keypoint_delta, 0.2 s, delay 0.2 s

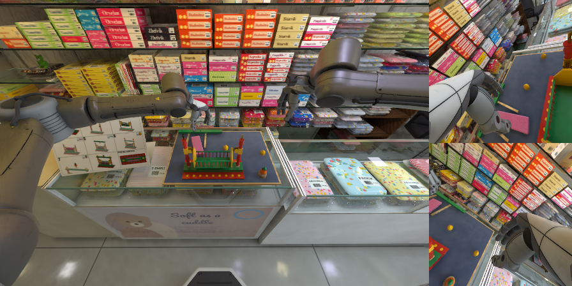R 267 296 477, 0 100 0, 0 0 100, 33, tips 15 26 134, 26 75 136, 6 75 135, -11 44 71. L -64 401 548, -4 100 -1, -62 -3 -78, 63, tips 12 -11 134, 26 -91 135, 7 -91 135, -11 -43 71. Base. Head 0 43. Camera 1477, 0 68 73, 100 0 0

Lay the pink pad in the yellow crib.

R500500500500500496500501505t500500500m500501500r500500500 L474522545482502523522498495t500500500i500500500m500500500r500499500 B500500500 E501500
